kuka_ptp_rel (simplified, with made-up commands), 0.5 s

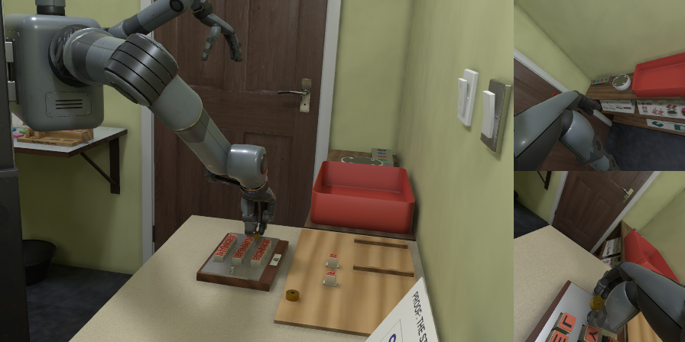R joints -17 93 -24 126 66 -19 0, 411 -341 38, 0 -2 -100, 79 62 -1, 32, tips 17 23 123, 26 71 124, 6 72 125, -13 40 65. L joints 66 60 -37 116 62 -98 60, 588 148 414, 0 0 -100, -100 0 0, 96, tips 17 13 122, 29 -106 123, 6 -107 125, -18 -107 121. Torso joints 669. Camera -251 -1318 506, 54 80 -26, 83 -55 5

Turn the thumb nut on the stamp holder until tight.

R: PTP_REL {A1 10.71, A2 -2.40, A3 -0.82, A4 -6.81, A5 37.63, A6 -14.79, A7 -48.33}
R: SET_middle({middle_x 0.0, middle_y -1.1, middle_z -1.0})
